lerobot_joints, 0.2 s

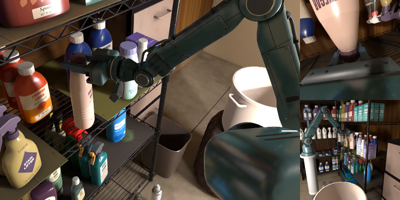R joints -17 29 116 0 -49 0, 598 180 1107, 95 29 -10, -29 96 0, 44. Camera 76 582 1528, 40 -64 -65, -80 -59 8
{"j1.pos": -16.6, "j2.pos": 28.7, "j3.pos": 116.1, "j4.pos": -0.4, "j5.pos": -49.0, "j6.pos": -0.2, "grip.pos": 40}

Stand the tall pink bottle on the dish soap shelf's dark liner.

{"j1.pos": -17.0, "j2.pos": 22.6, "j3.pos": 125.5, "j4.pos": 0.3, "j5.pos": -51.7, "j6.pos": 0.2, "grip.pos": 31}
